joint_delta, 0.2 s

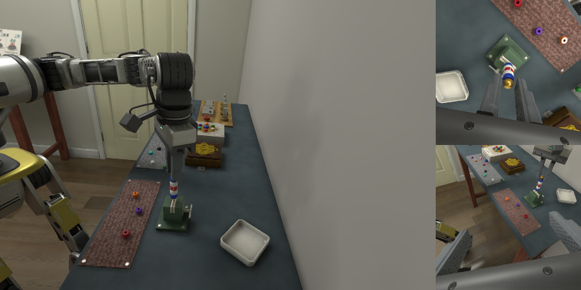R joints 54 63 -15 114 -56 84 -45, 376 -191 272, 15 84 -52, 96 -1 27, 110. L joints 99 15 -84 57 -87 101 -84, 560 102 146, 0 0 -100, -81 59 0, 20. Torso joints 394. Camera 789 -239 442, -32 81 -48, 91 41 9

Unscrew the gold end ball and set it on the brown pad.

L498500504500496502220500
